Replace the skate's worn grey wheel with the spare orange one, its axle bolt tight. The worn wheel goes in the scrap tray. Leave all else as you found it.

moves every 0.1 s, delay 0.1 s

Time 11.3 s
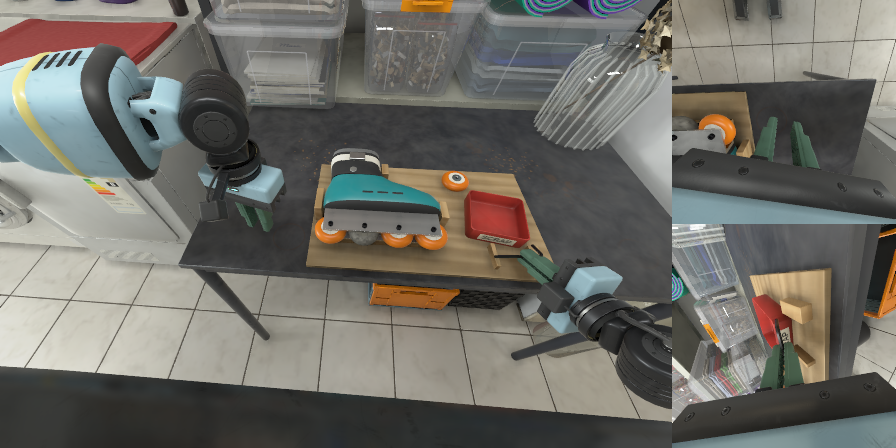C554 R586606311489542590499590457004e641543218 L463595319500600500406500533021e390533292

R476489505484499509500e498497514
R476490505482502509500
R477492504480505508500
R476491504478507506500
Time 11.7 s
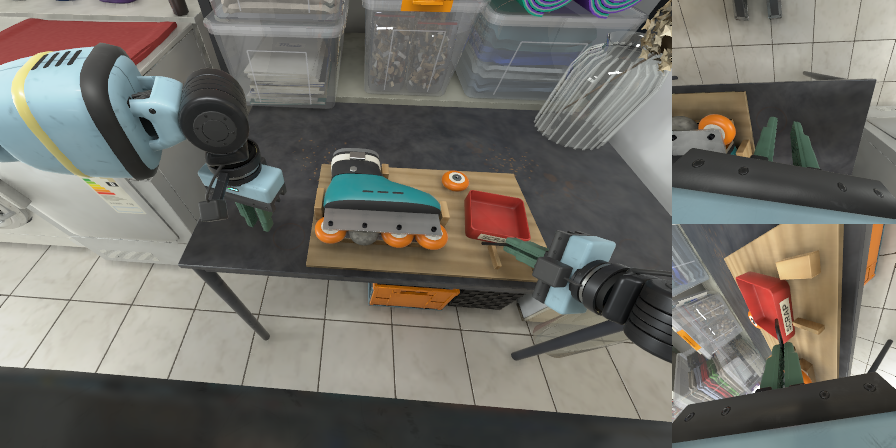C554 R577600313480560578487577438004e641541223 L463594319500600500406500533021e391532292

R473491504475510505500
R471490504472512504500
R469489504470514503500
R468487504470514502500e466470557
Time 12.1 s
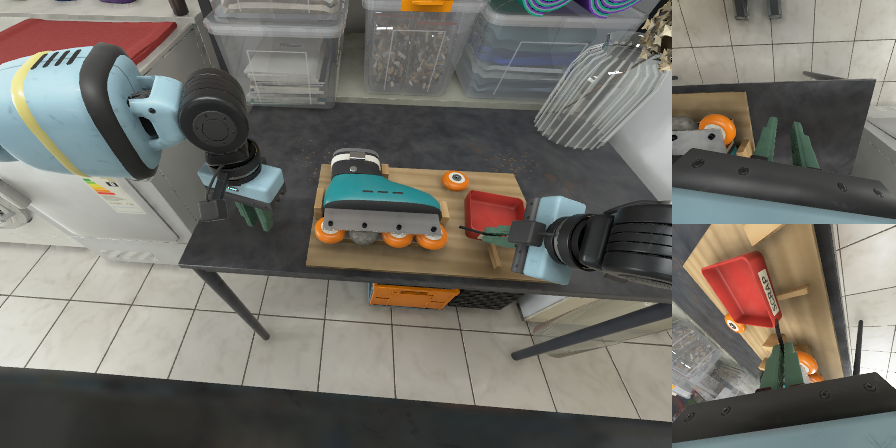C554 R565596315483582555472549418004e636533243 L463594319500600500406500533021e391532292

R467486503470513502500
R466485504472513502500
R464486505475512502500
R462489506480509501500
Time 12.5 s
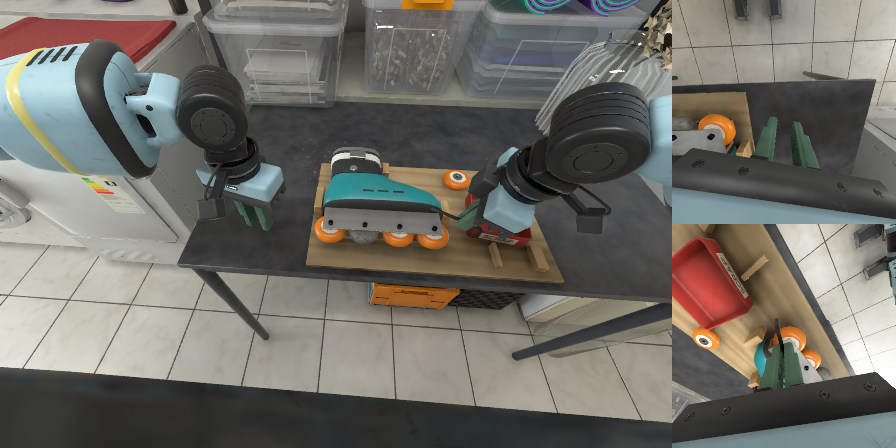C554 R550589317487598518453510412004e620522265 L463593319500600500406500533021e390532292

R458493508487505499500e457492534
R454497511493503497500e453493532
R452500514498502496500e451497529
R452503515500501496500e450499525
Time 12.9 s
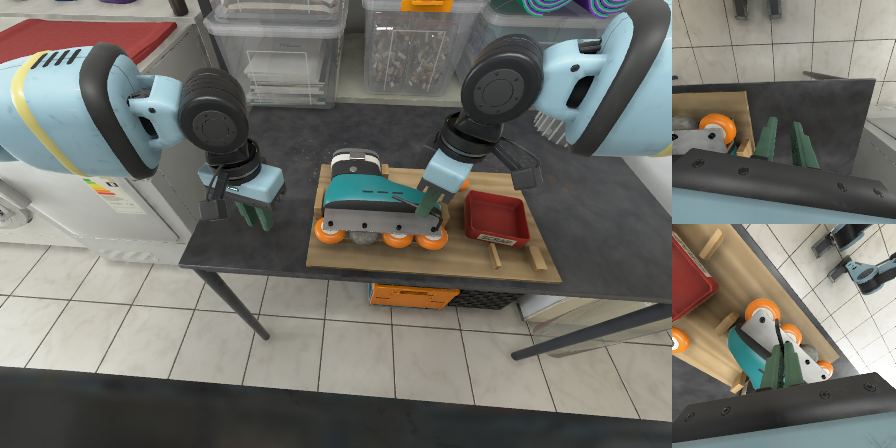C554 R532586321489599497445492417004e601519281 L463594319500600500406500533021e391532292

R452502515501500497500e452500520
R456504513502499498500e454501516
R466507511502500498500
R478508508
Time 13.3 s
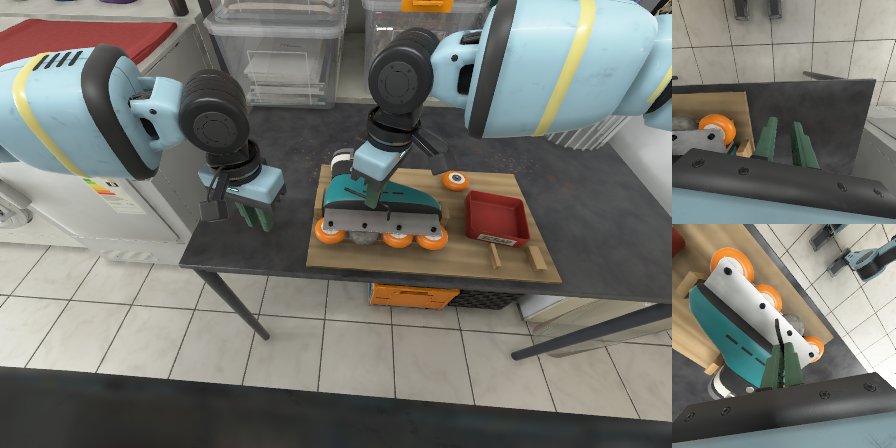C554 R512587327494600497444495417004e580520290 L463595319500600500406500533021e391533292

R490507504
R497505501
R500503500
hold
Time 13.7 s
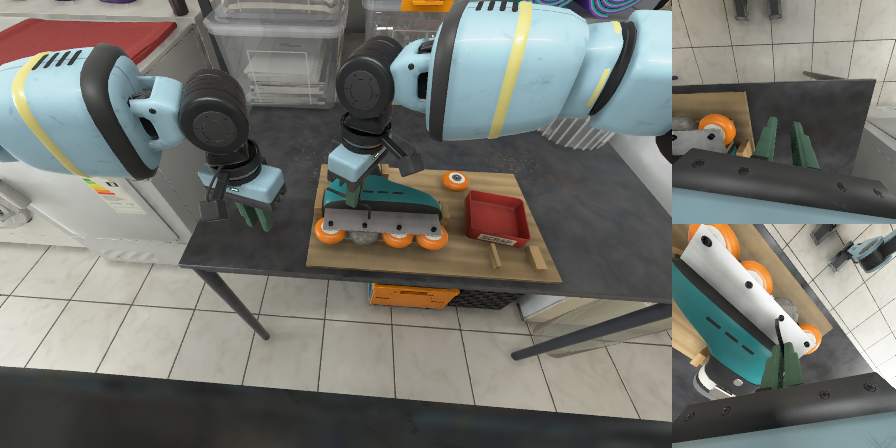C554 R506590329495600498444496417004e573521292 L463594319500600500406500533021e391533292

hold
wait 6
R499501499
R498502499501500501500
R497504499501500503500
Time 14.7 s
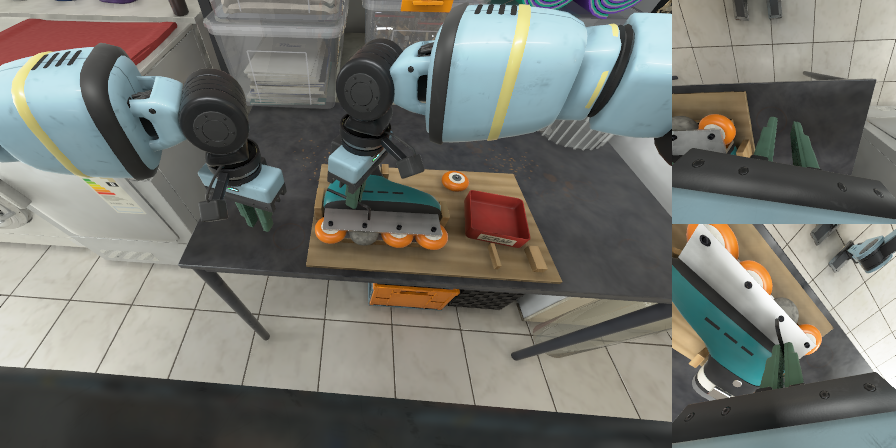C554 R506591329495600498444496417004e573522292 L463594319500600500406500533021e391533292

R498504498501500504500
R498504499501500504500
R498504499501500503500
R499505499
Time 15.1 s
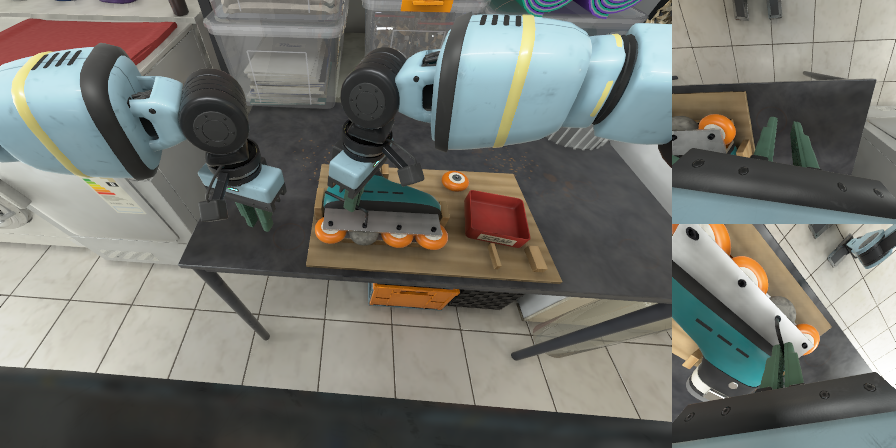C554 R505592329491600500444495417004e575523292 L463594319500600500406500533021e390533292

R500505500
hold
R500503500
hold
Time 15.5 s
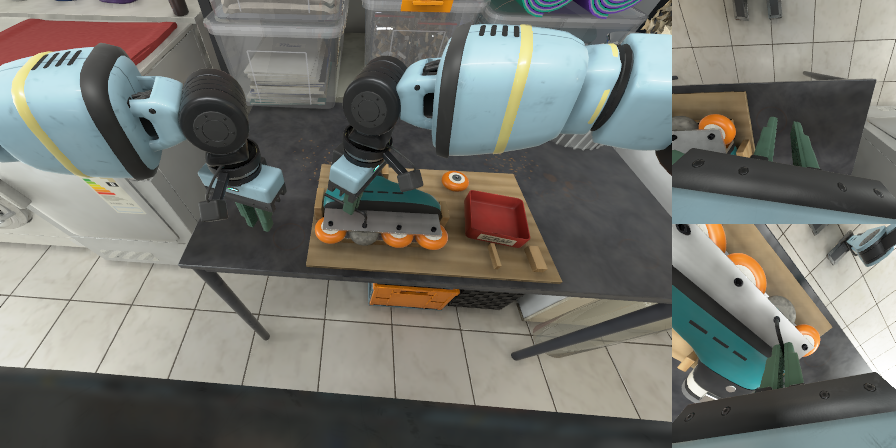C554 R504594328490599501444495417004e576524292 L463594319500600500406500533021e391533292

hold
R499501499500496500500
R498501497500492500500
R498501496500489500500
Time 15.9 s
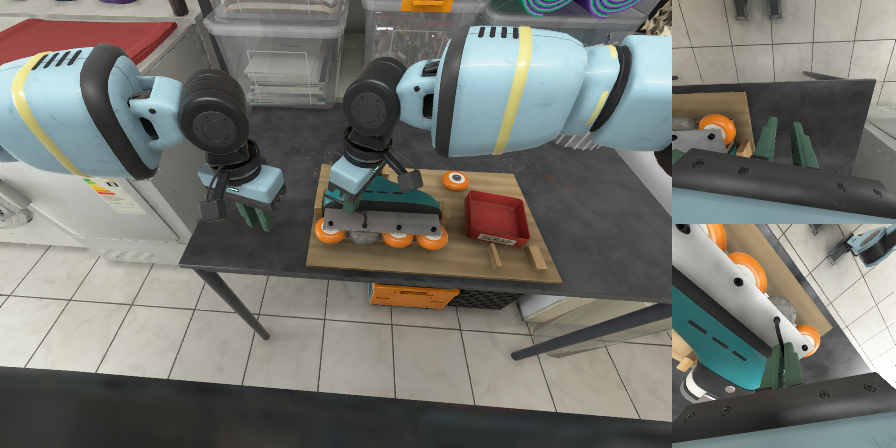C554 R504594328490599500446495416004e576525292 L463594319500600500406500533021e391533292

R498501496500487501500
R498501495500485501500e499502501
R497501494500483500500e499500500
R497501493499481500500e497502501
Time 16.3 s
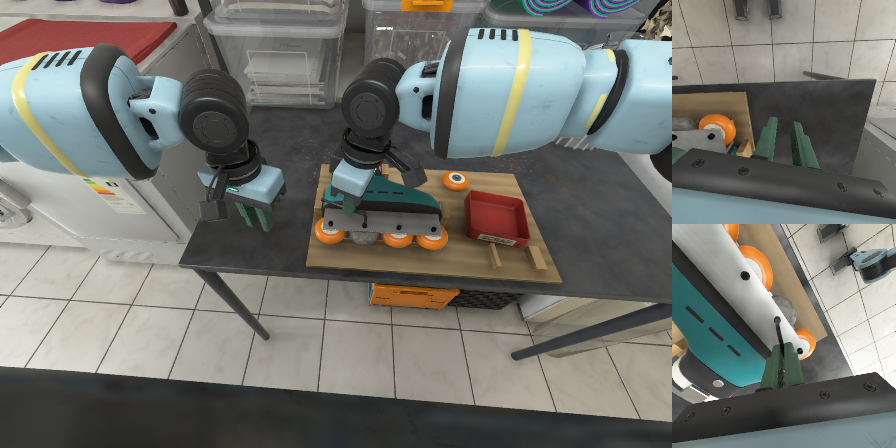C554 R504594327489599499461495408004e576525292 L463594319500600500406500533021e390533292

R496501493499479500500e497503501
R496501492499479500500
R497501492499479500500
R497501492499480501500
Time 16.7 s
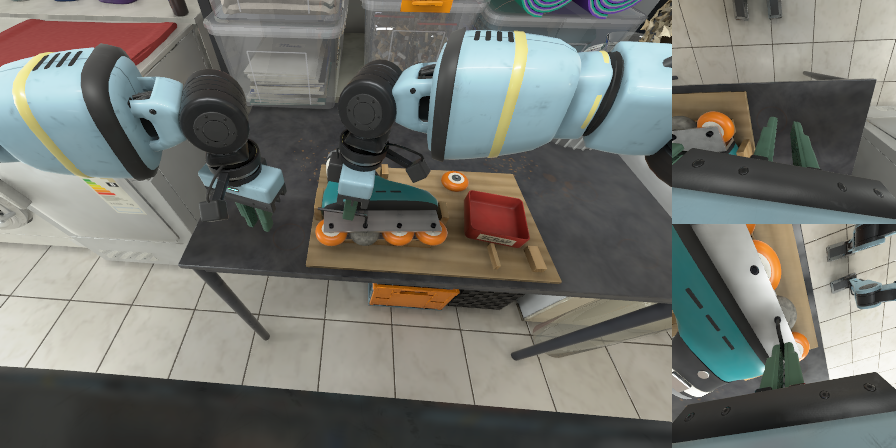C554 R503595325491599496487495401004e575526292 L463595319500600500406500533021e390533292

R498500493500481501500
R498501495500488501500
hold
hold
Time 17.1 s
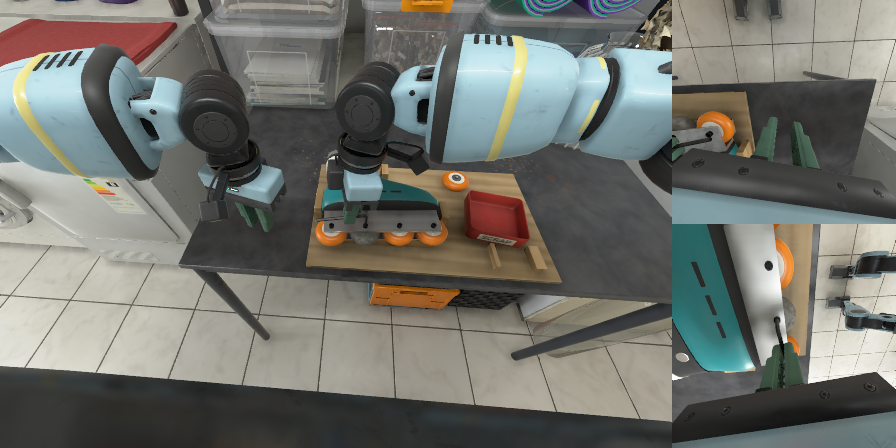C554 R504595323492599494511495401004e576527292 L463595319500600500406500533021e390533292

R499500496499492501500
R501500494500483501500
R502500492500477501500e501499500
R503500491499472500500
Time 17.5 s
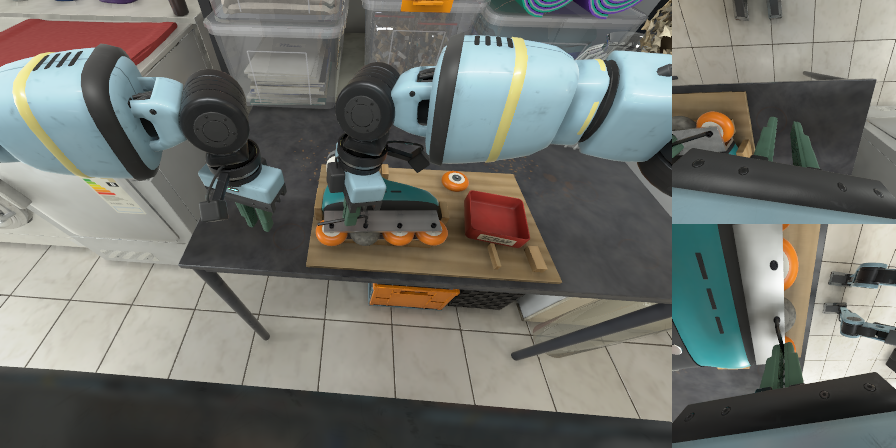C554 R504595321493599493524495403004e576528292 L463595319500600500406500533021e391533292

R504500490499469500500
R506500491500468500500
R507500491500468500500e504500499
R507500492499468500500e503499499
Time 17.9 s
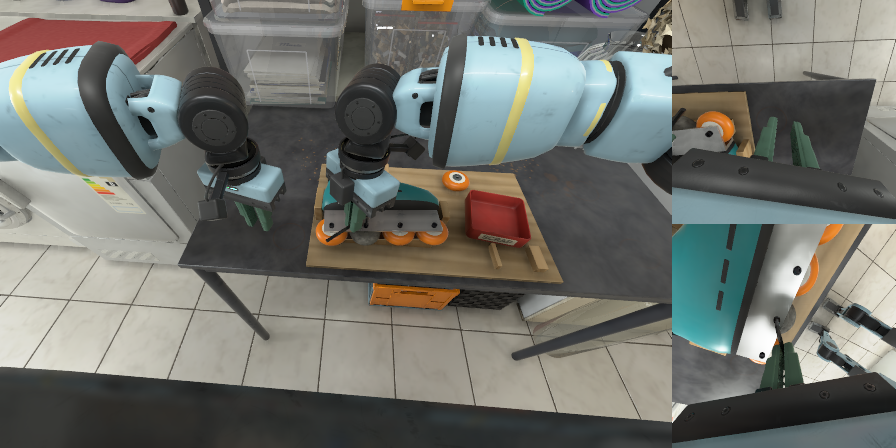C554 R506594318496600491564495423004e577528292 L463594319500600500406500533021e390532292

R508500493499468500500
R509500494499468500500
R509500495499468499500
R510500496500468499500e504501499
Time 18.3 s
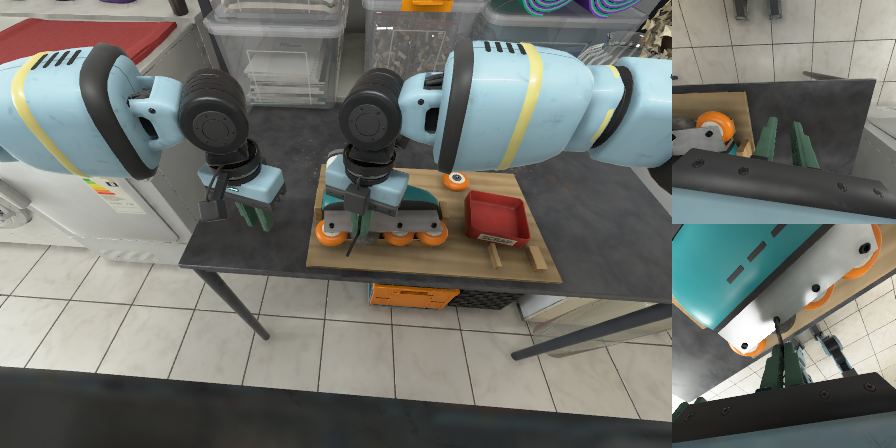C554 R509594316501599490592495462004e579529292 L463594319500600500406500533021e391532292

R510500497500468500500e503497499
R510499499499468500500
R510499500499467499500
R510499501500468499500
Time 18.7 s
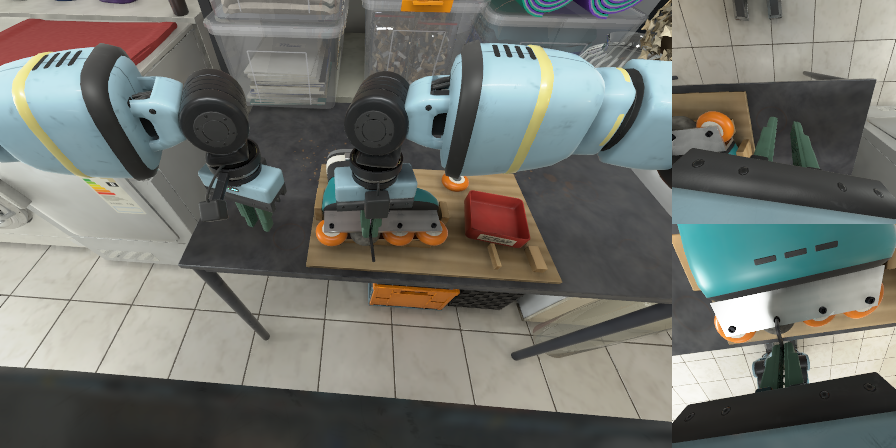C554 R513595315506600492599495509004e581529291 L463595319500600500406500533021e391533292

R508500501500473500500
R506499501499480500500
R502499500499494499500
R499499498500507499500e496497501
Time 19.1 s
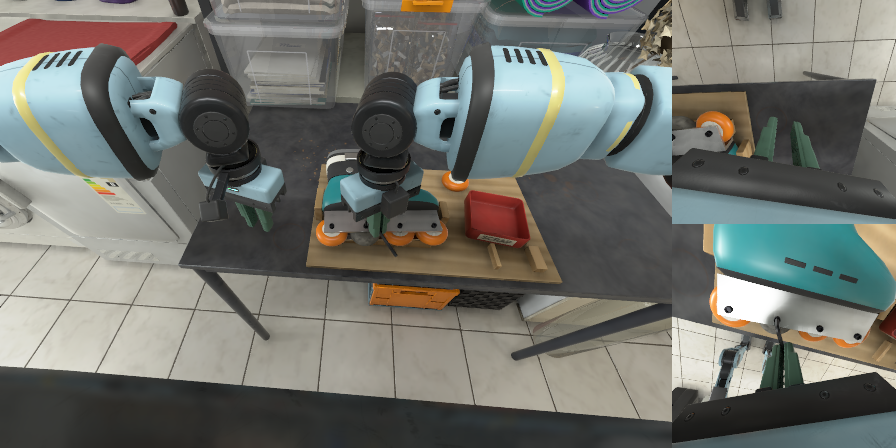C554 R517595316509599495588495547004e583530291 L463595319500600500406500533021e391533292

R498500498500509500500
hold
hold
hold
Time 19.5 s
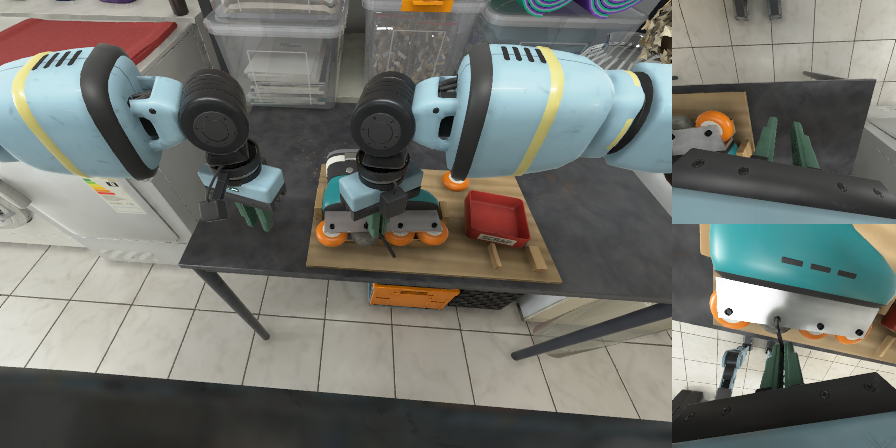C554 R516594315508599494591495541004e582529291 L463594319500600500406500533021e391533292

R500499500
R500497500
R500496499
R500496500
R500496500
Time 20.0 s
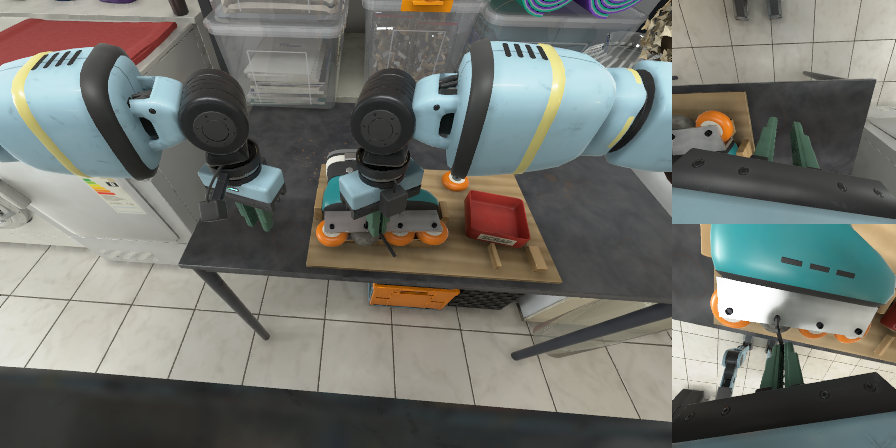C554 R516593315509599494591495541004e582529291 L463594319500600500406500533021e391533292

hold
hold
hold
R501497500
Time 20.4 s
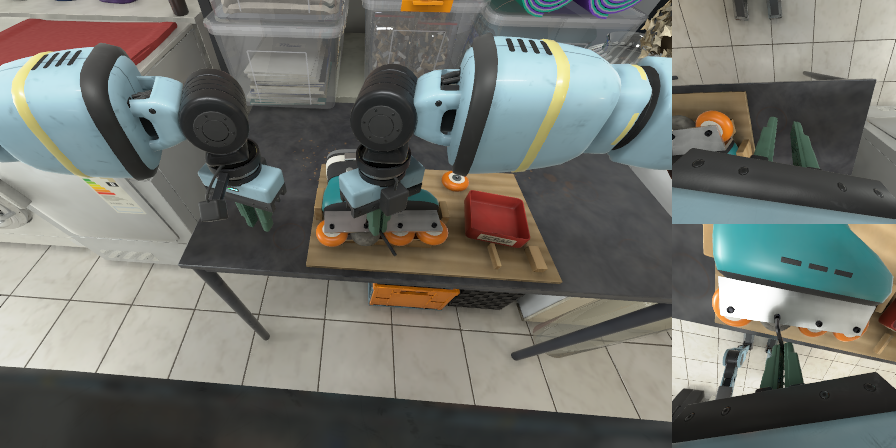C554 R516592315508599494591495541004e582528291 L463594319500600500406500533021e391533292

R503493500500502500500
R509490499501509500500
R516491498501516500500
R525493496501523500500e525492490
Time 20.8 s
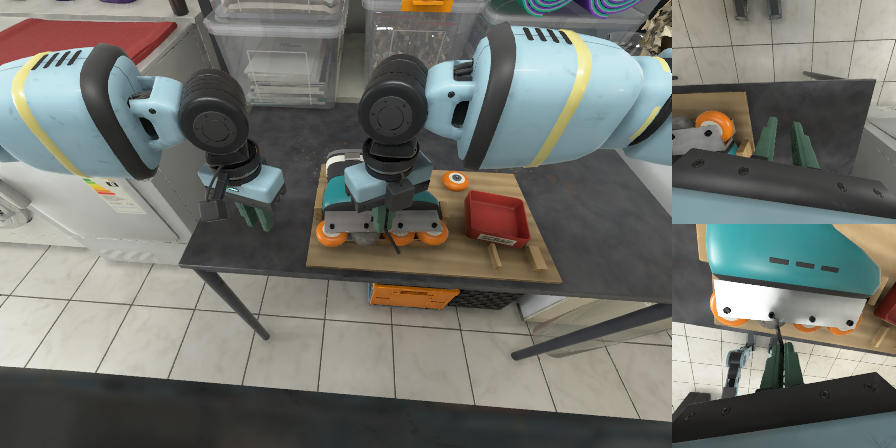C554 R519589315508600494595494532004e584527290 L463594319500600500406500533021e391533292

R531496495502528500500e530492486
R534498495502531501500e535497483
R534499494502533501500e535498481
R535499494502533500500
